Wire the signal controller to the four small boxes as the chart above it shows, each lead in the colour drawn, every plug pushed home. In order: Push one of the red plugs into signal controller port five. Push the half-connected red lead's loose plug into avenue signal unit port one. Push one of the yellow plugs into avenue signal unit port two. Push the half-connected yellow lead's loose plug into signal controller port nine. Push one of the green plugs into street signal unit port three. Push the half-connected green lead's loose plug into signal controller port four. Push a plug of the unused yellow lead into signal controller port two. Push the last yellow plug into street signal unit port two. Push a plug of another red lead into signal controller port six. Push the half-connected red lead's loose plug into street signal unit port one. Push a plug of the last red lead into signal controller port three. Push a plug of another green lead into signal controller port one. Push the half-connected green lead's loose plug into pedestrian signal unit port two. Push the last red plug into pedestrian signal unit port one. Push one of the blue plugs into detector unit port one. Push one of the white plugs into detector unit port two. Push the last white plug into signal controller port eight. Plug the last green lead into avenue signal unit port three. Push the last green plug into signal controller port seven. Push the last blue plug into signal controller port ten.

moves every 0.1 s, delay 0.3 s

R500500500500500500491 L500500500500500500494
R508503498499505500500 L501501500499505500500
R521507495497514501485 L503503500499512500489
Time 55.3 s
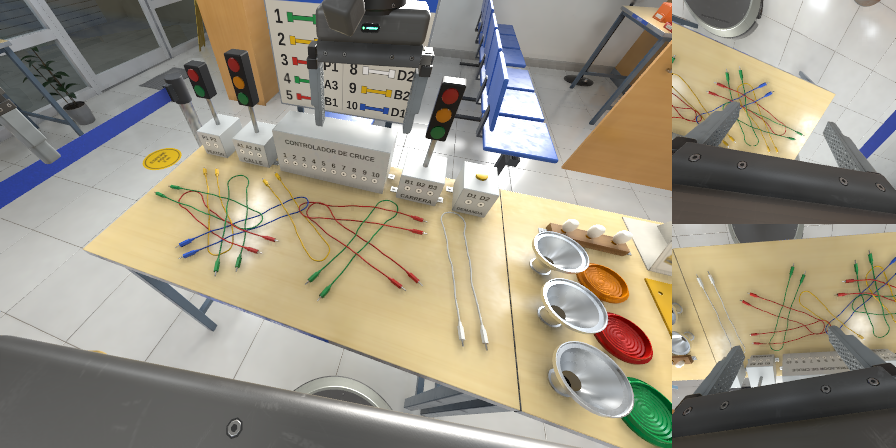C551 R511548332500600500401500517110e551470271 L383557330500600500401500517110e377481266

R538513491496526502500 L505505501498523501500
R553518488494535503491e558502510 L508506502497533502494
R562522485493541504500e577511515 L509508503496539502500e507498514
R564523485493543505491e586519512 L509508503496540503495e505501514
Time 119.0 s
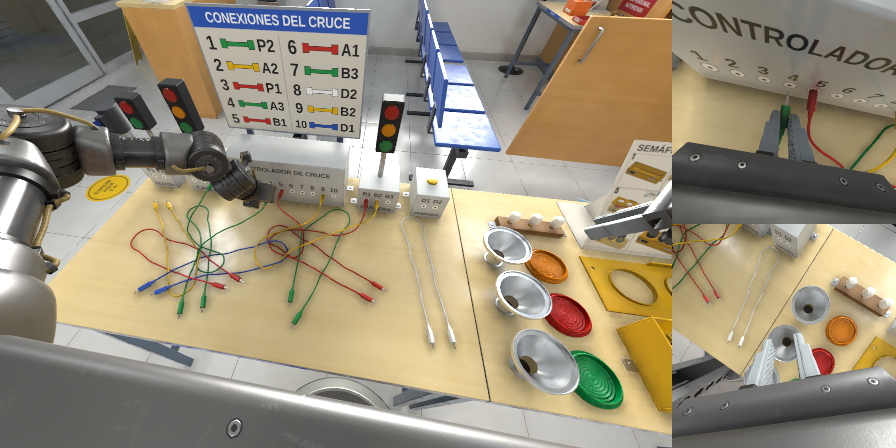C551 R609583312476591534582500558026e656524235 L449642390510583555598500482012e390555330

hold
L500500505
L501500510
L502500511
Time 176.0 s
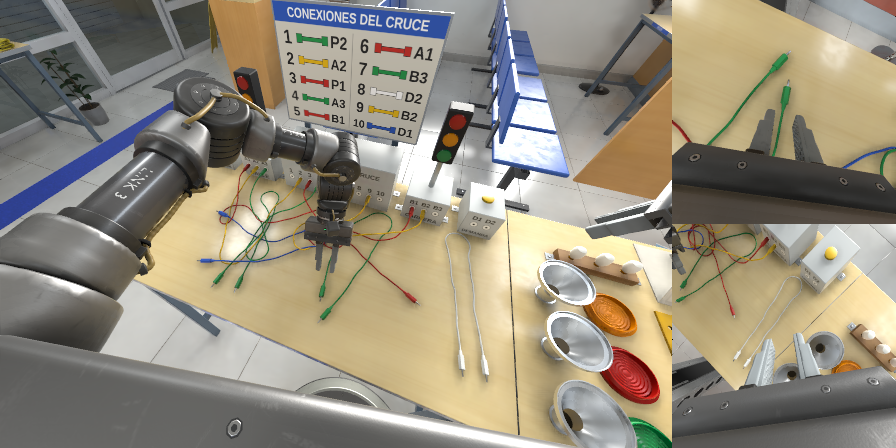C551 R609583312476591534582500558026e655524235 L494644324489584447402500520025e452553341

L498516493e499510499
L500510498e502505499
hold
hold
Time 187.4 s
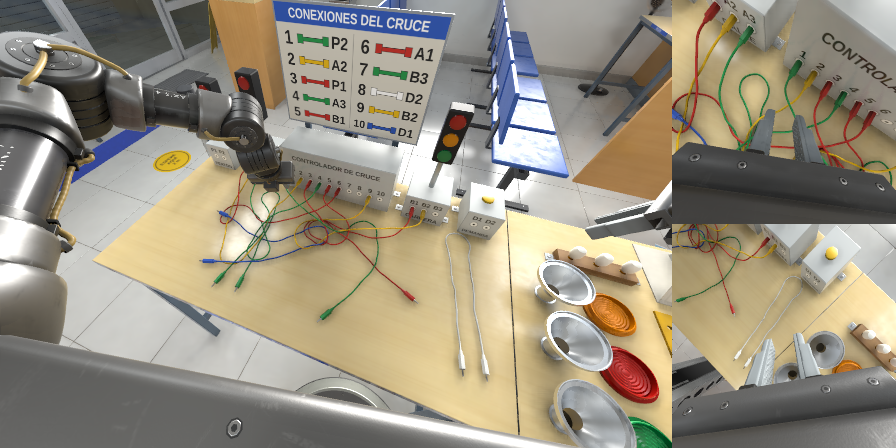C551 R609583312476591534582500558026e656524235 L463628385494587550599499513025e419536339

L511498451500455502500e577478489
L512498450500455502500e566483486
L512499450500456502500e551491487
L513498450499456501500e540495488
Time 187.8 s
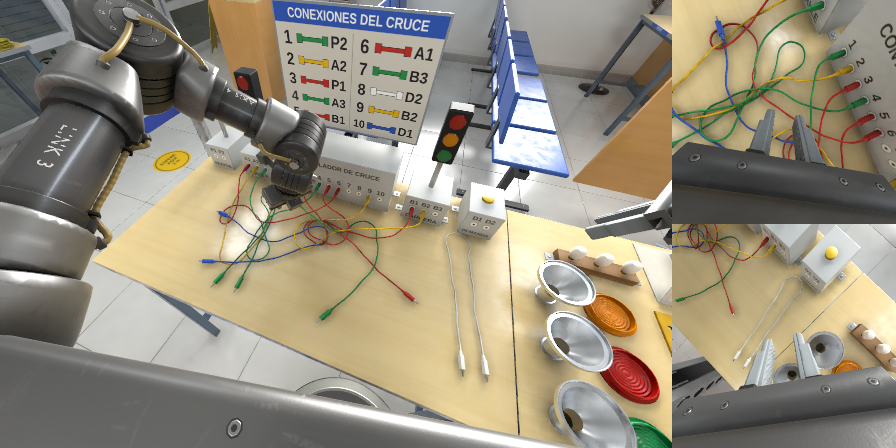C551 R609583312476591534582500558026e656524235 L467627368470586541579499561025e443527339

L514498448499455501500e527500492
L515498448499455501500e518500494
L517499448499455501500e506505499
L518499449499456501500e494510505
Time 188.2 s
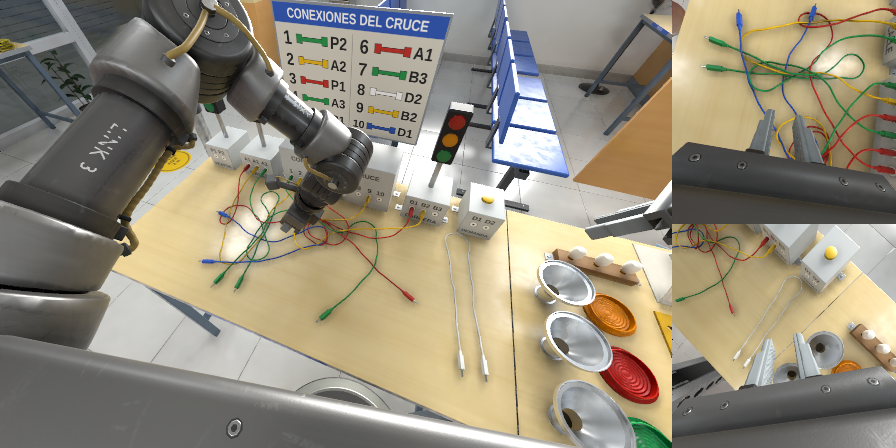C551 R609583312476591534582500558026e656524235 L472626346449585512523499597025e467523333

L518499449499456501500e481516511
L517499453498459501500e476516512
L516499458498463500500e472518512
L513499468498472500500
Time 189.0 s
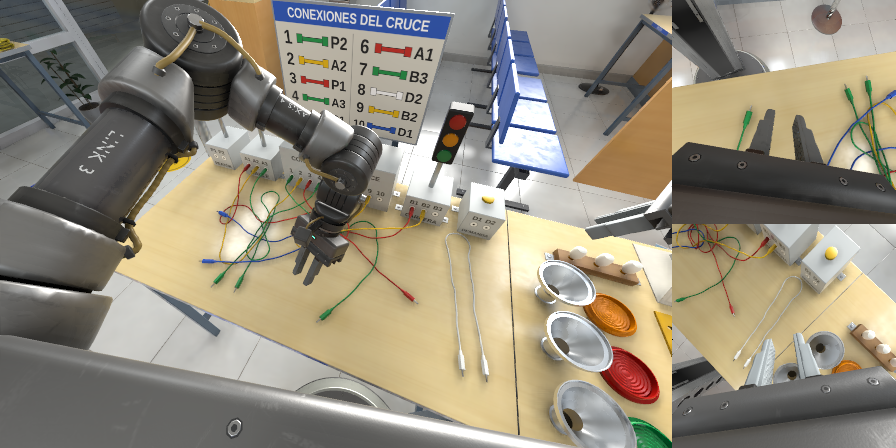C551 R609583312476591534582500558026e656524235 L484625310464584460425500567025e456531338

hold
hold
B500500495
B500500481
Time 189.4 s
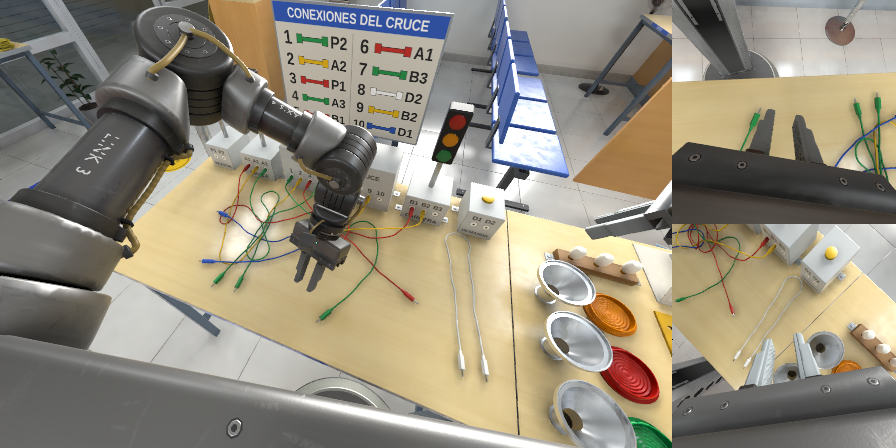C551 R609583312476591534582500558026e656524235 L485625308466584457422500562025e455532338

B500500462
R502500498 B500500447
L503499499 B500500441
B500500447
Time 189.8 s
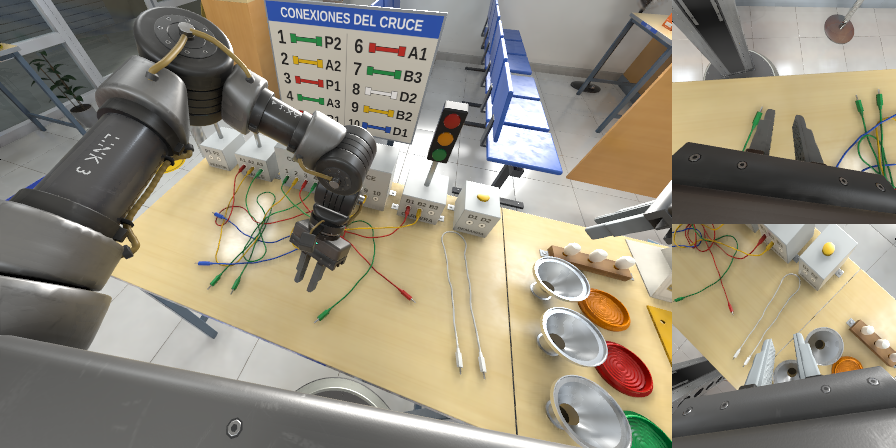C551 R609583312476591534582500558026e656524235 L485625308466584457422501562025e456532338

B500500461
B500500481
R497499502 L496501501
R497500502
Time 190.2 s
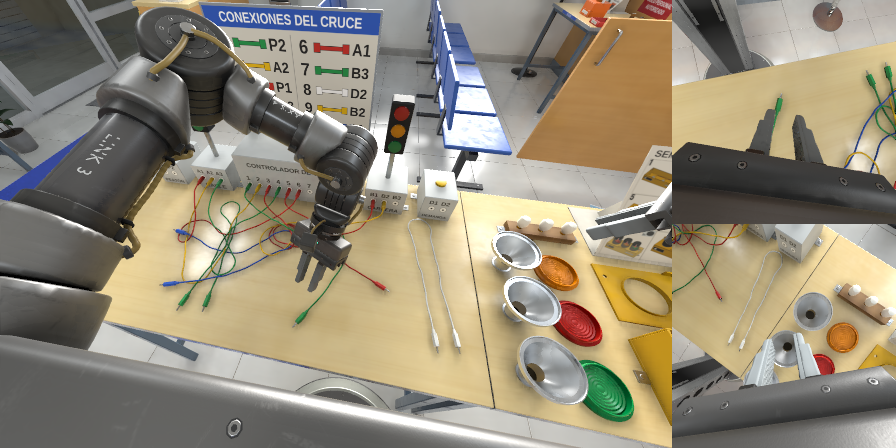C551 R609583312476591535582500558026e655525235 L485625309466584457422500562025e455532339

hold
hold
hold
L500511500
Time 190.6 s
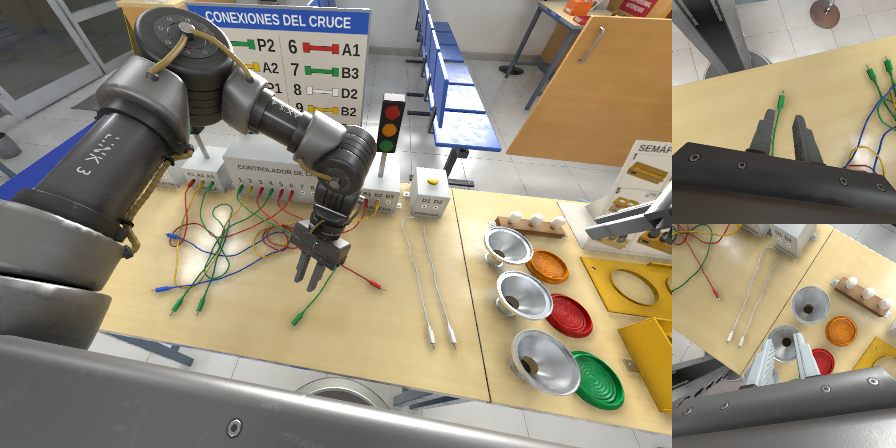C551 R609583312476591534582500558026e656524235 L485625308466584457422500562025e455532338

L500523500
L500534499
L501536499
L501531499
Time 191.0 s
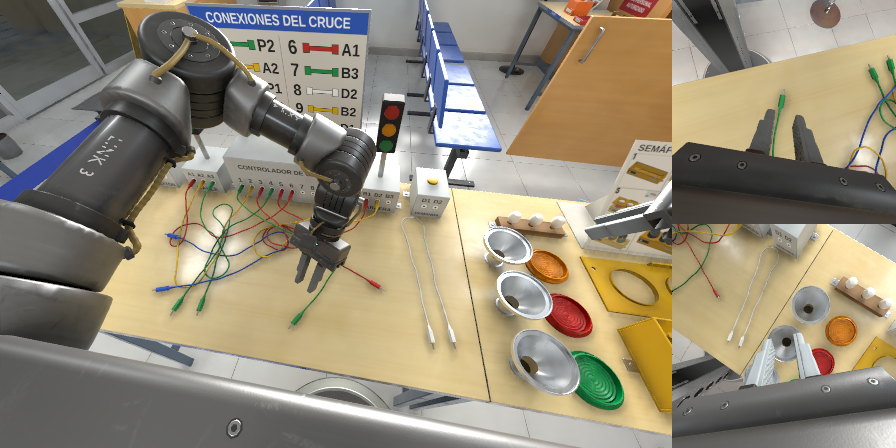C551 R609583312476591535582500558026e656524235 L485629308466584457422500562025e456536339

L500522500
L500511500
hold
L500500500
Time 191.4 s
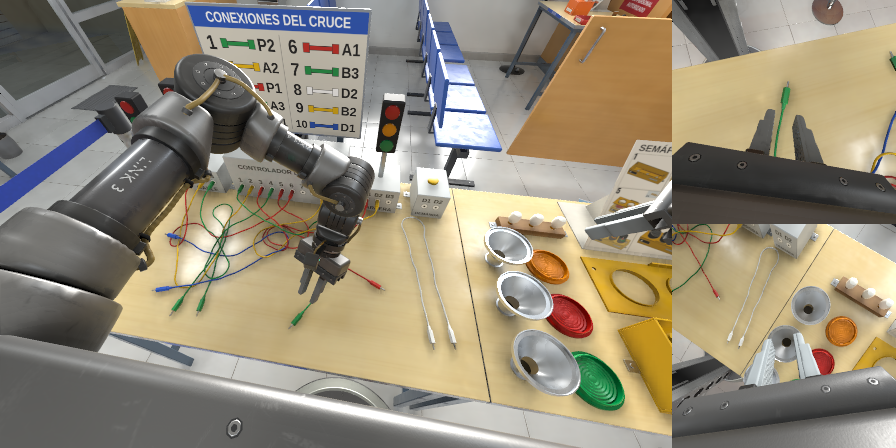C551 R609583312476591534582500558026e656524235 L485642308466584457422500562025e458546339

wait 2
L494504493
L488509485e492506502
L484515480
L484518481
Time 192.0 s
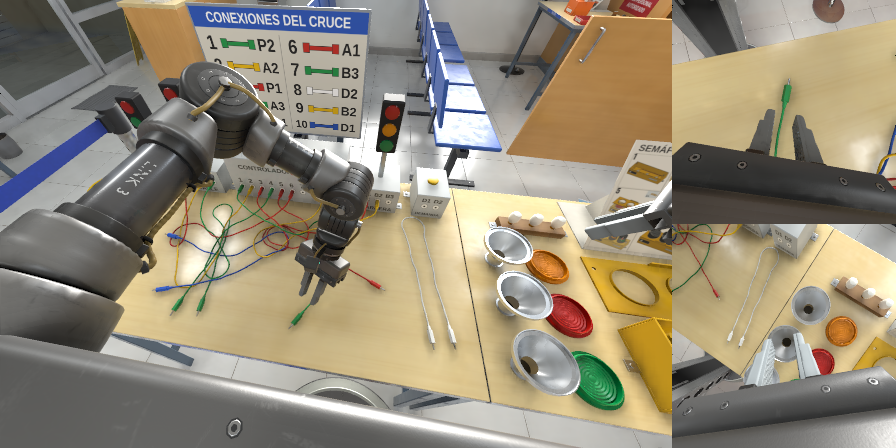C551 R609583312476591534582500558026e656524235 L485643308466584457422500562025e458547340

L490519487
L496516494
L499510499
hold
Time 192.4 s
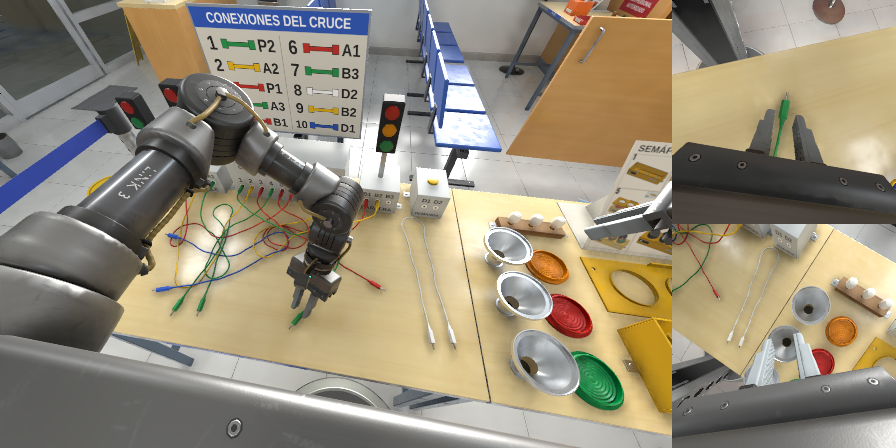C551 R609583312476591534582500558026e656524235 L479649301466584457422500562025e455553341

hold
hold
L500500500500500500475
hold
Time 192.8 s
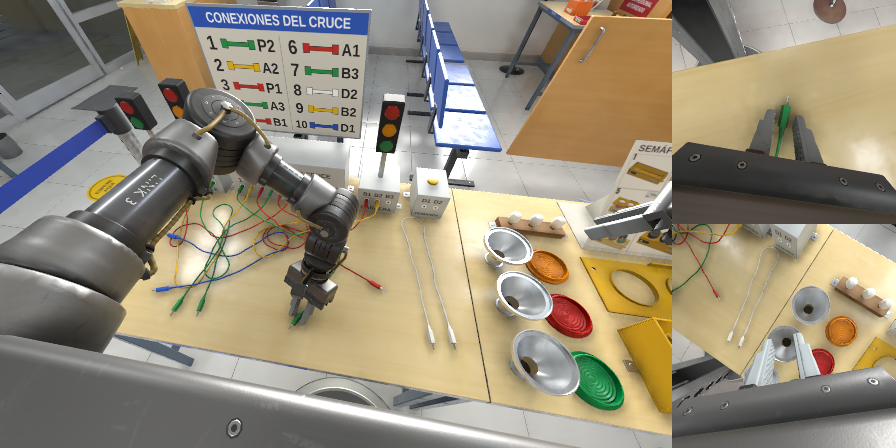C551 R609583312476591534582500558026e656524235 L478653300466584457422500562025e455555340

hold
hold
hold
hold
hold
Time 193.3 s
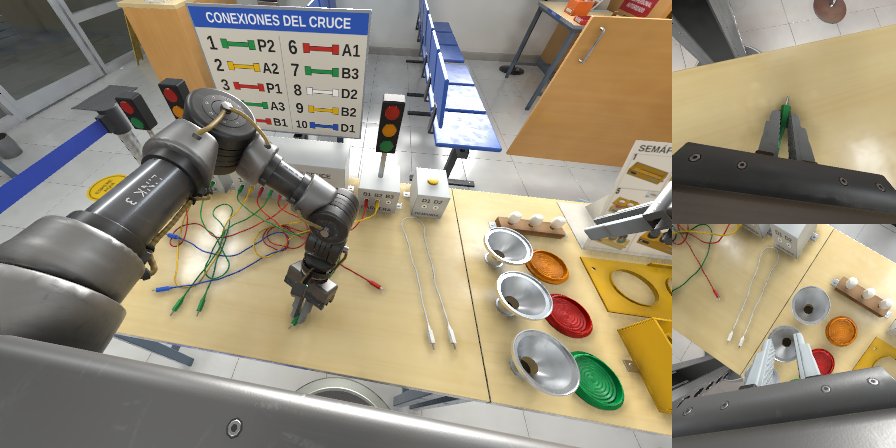C551 R609583312476591534582500558026e656524235 L479653300466584457422500562012e455555340

hold
L500487500
L499473500
L496459503501502500500
L490456508500505500500e491459499
L475468523500514500500
L458485537499522501500
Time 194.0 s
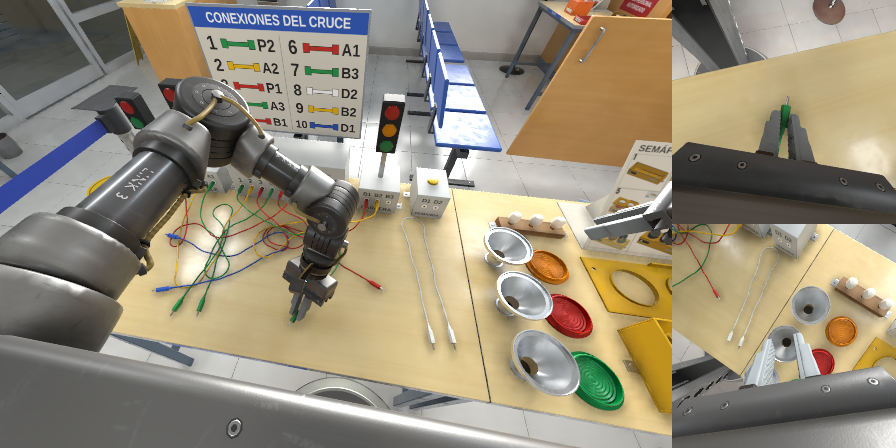C551 R609583312476591534582500558026e656524235 L478644300466584458422500563012e453548341

L449496545499527501500
L446499549500528501500
L447500549501529500500e486483498
L447500548501529500500
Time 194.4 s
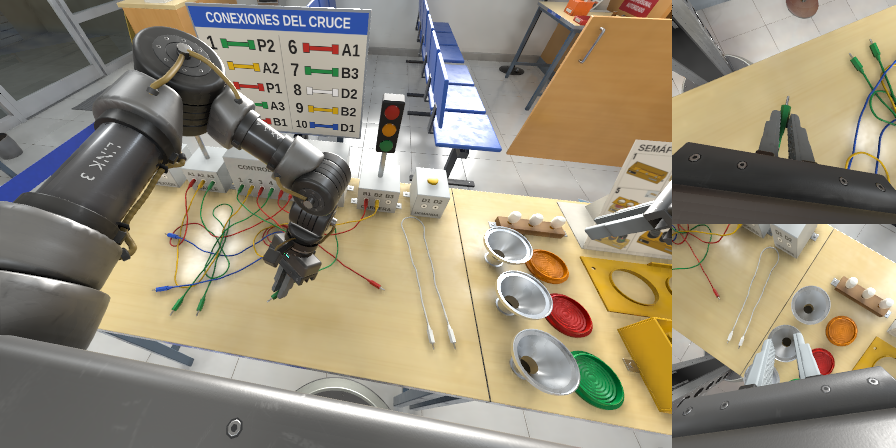C551 R609583312476591534582500558026e656524235 L464635313456584467441501581012e448536340

L448499548501529500500
L447499549501529501500
L448500549501530501500e473490497
L448500548500530501500e468491496
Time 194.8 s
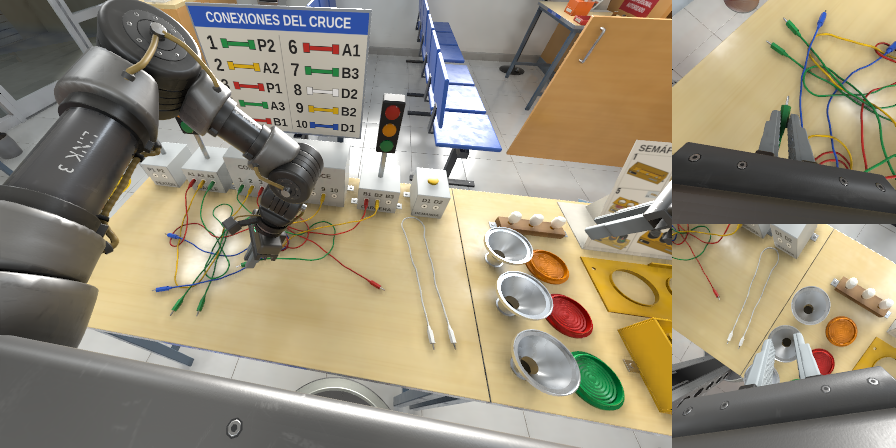C551 R609583312476591535582500558026e656524235 L443635333447584487477500597012e440530340

L448500547500531500500e455495494
L447500546501532500500e441502491
L445500544501533500500e428507485
L446500542501533500500e416516476
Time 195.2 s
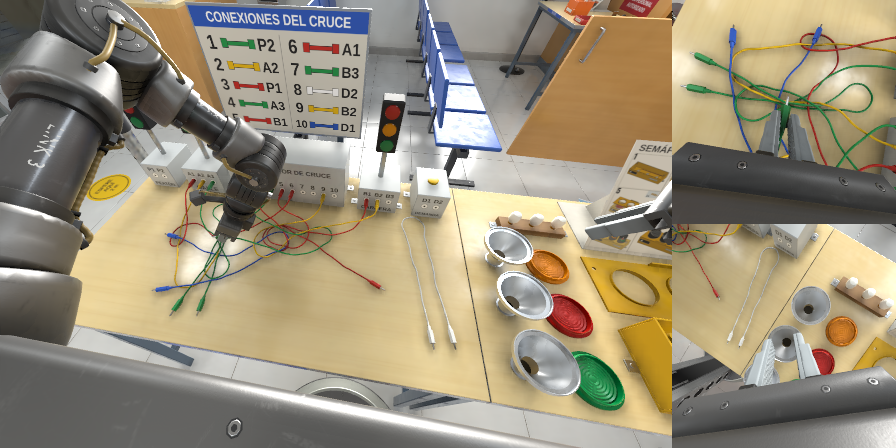C551 R609583312476591534582500558026e656524235 L423634352446584509518501598012e426527338

L445500541501534500500e407524464
L444500539502535500500e409522453
L443499536502536500500
L445499534502536500500
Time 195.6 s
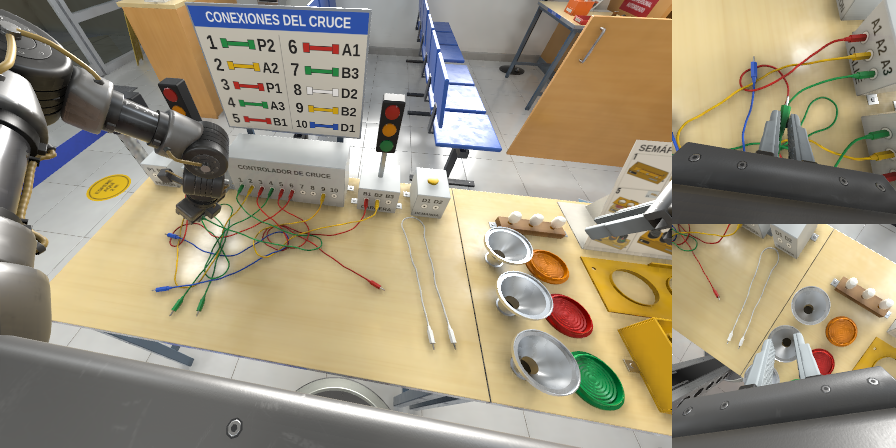C551 R609583312476591534582500558026e656524235 L402634370456584531559501580012e394532330

L446499532502536500500
L447499531501536499500e455525451
L445499532501537499500e467531461
L443500532502537500500e482531479
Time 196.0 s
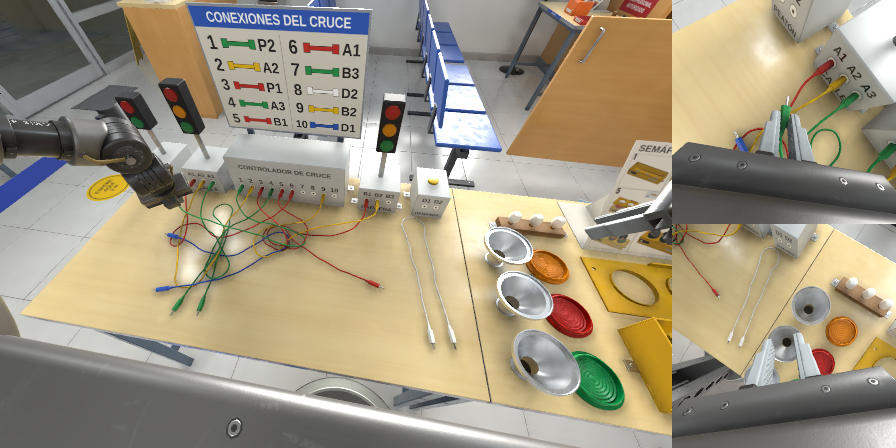C551 R609583312476591535582500558026e656524235 L380634384476584549590501543012e367538310

Re500500500 L452505532502532500500e501528503
L464513533502524500500e517529523
L482517528501514501500
L494517521501506501500
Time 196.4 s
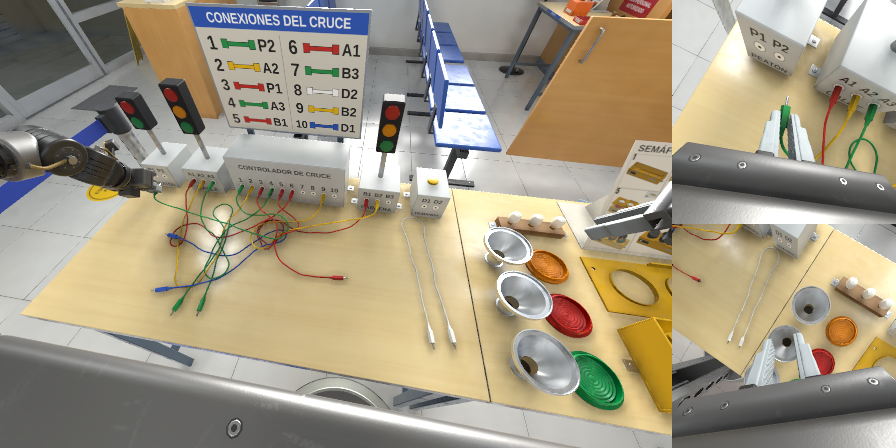C551 R609583312476591535582500558026e656524235 L360635397503584555600499495012e360550302

L500511511
hold
L499500500
hold
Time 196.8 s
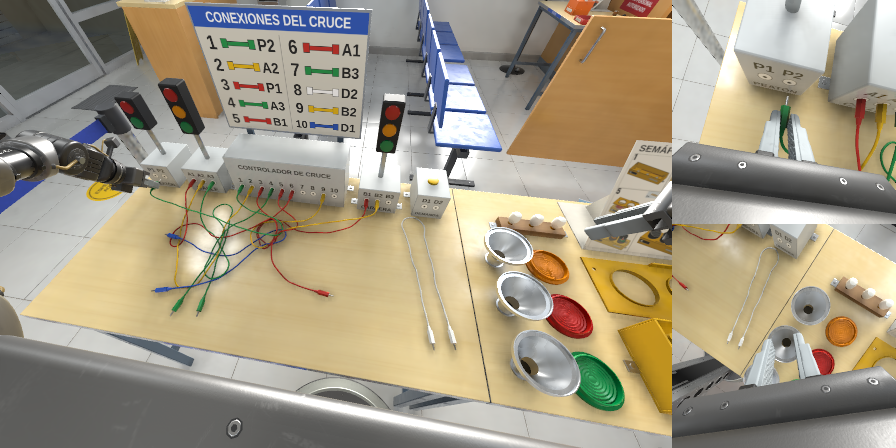C551 R609583312476591534582500558026e656524235 L355641405510583554598500483012e367558311

hold
hold
hold
L500500500
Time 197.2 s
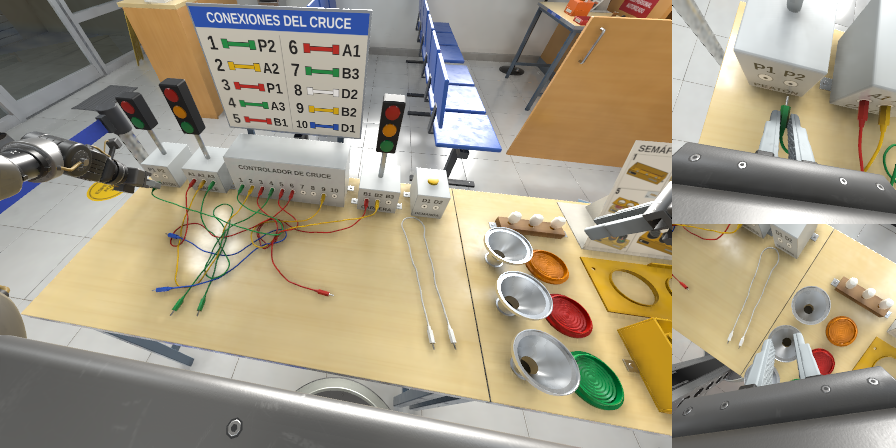C551 R609583312476591534582500558026e656524235 L355641406510583555599500483012e368558311

hold
hold
hold
hold
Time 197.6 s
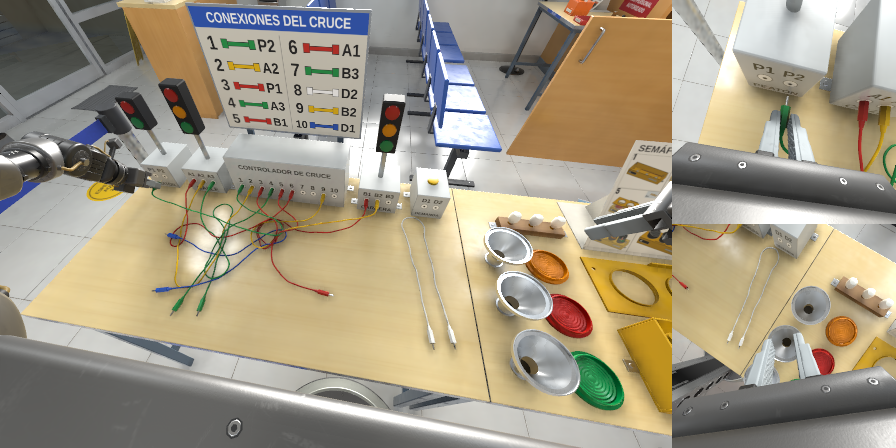C551 R609583312476591534582500558026e656524235 L355642406510583555599500483012e368558312

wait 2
L500500506500501500500
L501500511
L501500512
L502500510
L501500510
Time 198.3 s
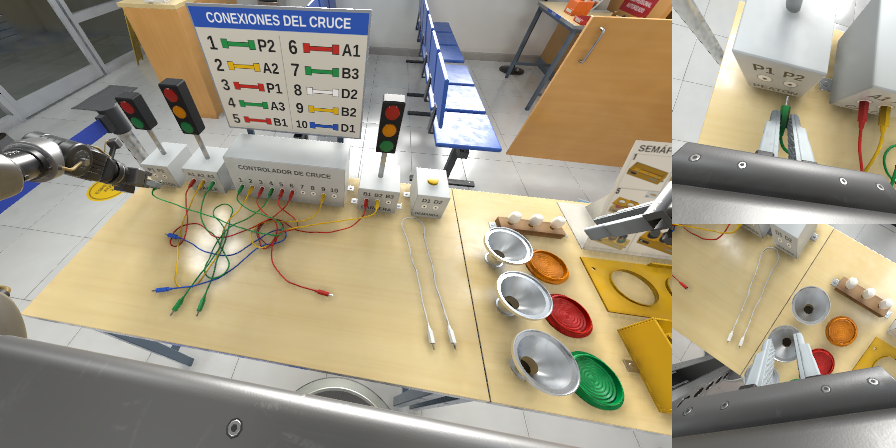C551 R609583312476591535582500558026e656524235 L355642407510583555598500482012e370559314

L501500511
L502500514
L502500515501500501500
L502500513
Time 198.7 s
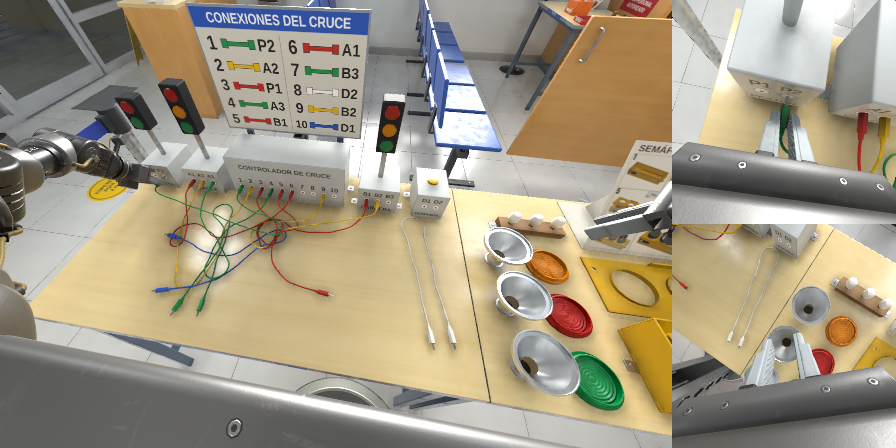C551 R609583312476591535582500558026e656524235 L356642411510583554598500482012e375562319

R500500501 L502500511
L502500508502500500500
hold
R500501502
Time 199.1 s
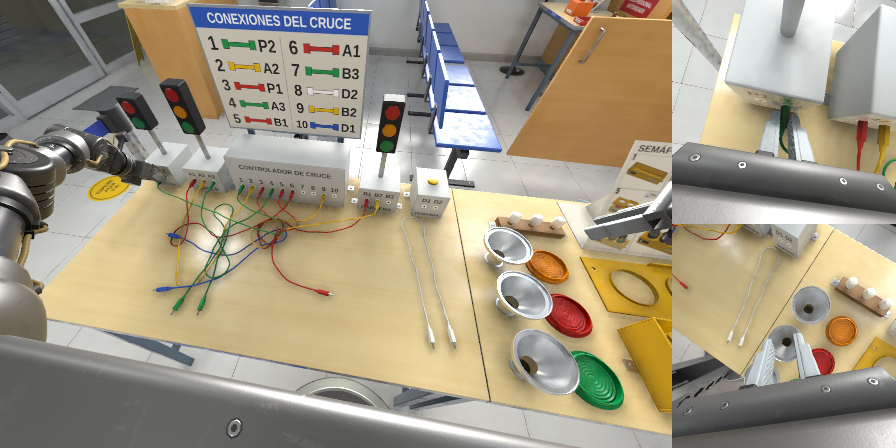C551 R609583312476591535582500558026e656524236 L356642414510584553598500482012e380564322

hold
L502500508
L501500505
L501500501
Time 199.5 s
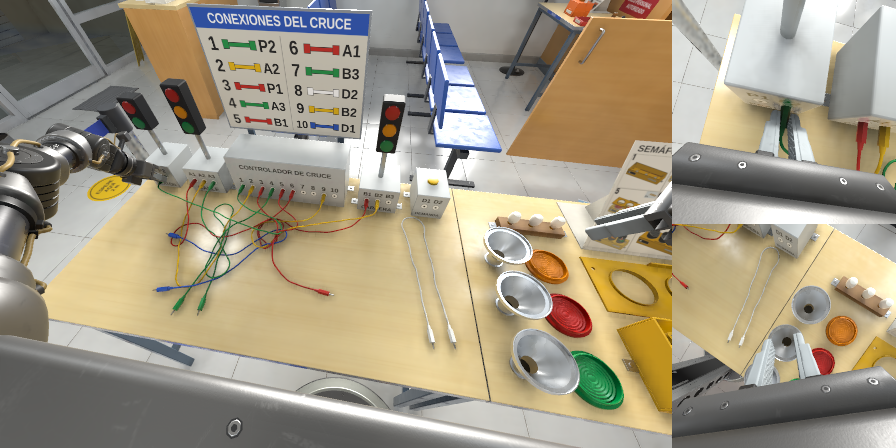C551 R609583312476591535582500558026e656525236 L356642414510584553598500482012e380564323

L500500498
R499500502 L500500498
hold
R500500500 L501499499
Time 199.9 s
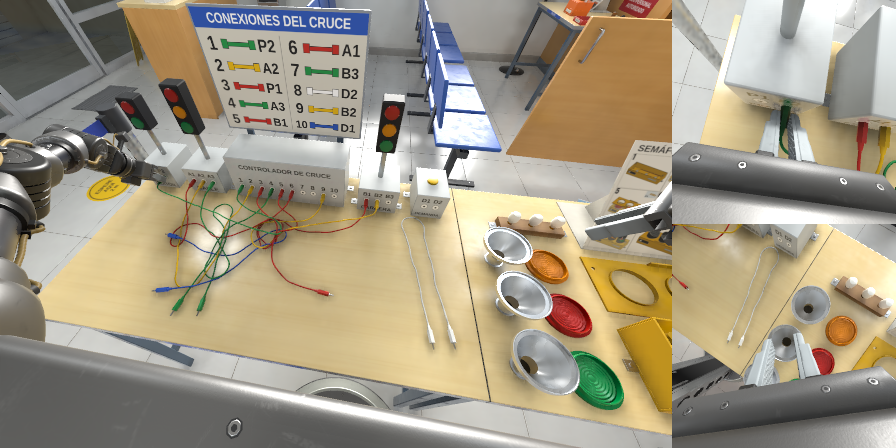C551 R609583312476591534582500558026e656524235 L356642413509583554598501482012e377562320

hold
L500499498500501499513
L501499499
hold
hold
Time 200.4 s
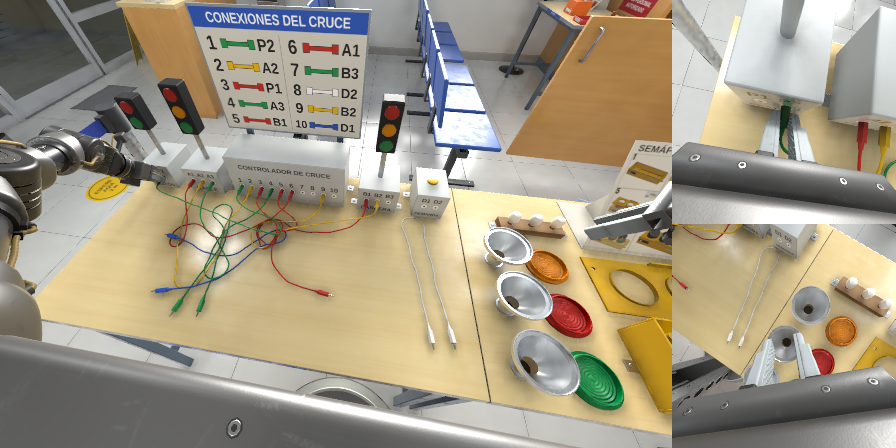C551 R609583312476591534582500558026e656524235 L356642413510583555598500482012e376562319

hold
hold
L499489495
L499476487
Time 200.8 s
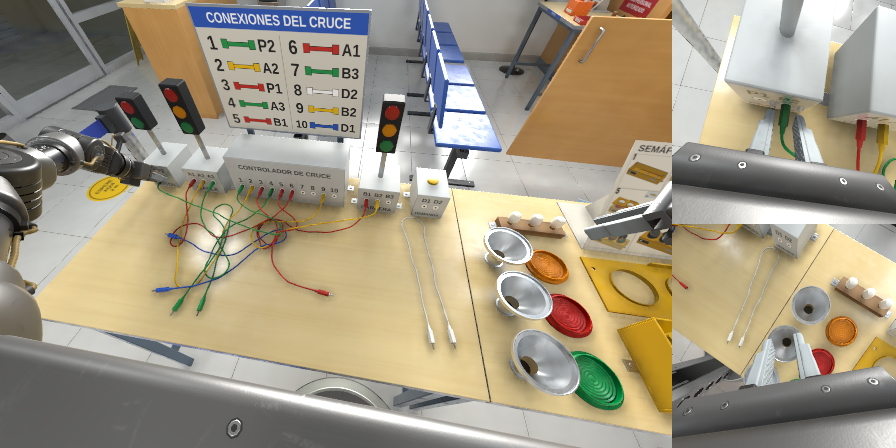C551 R609583312476591534582500558026e656524235 L356641413511583555598500481025e376562319

L500467471500501500500
L507469458500505500500
L527481454500512500500
L548494459499518500500
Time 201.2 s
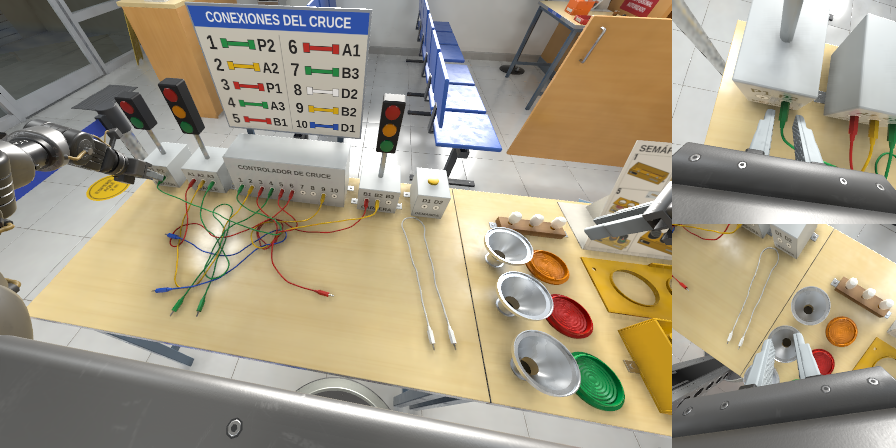C551 R609583312476591534582500558026e656524235 L356634408511583555598500481025e368554312

L560502464499521500500
L562503465499522499500
L562503464499523499500
L561503463499523499500e495497490
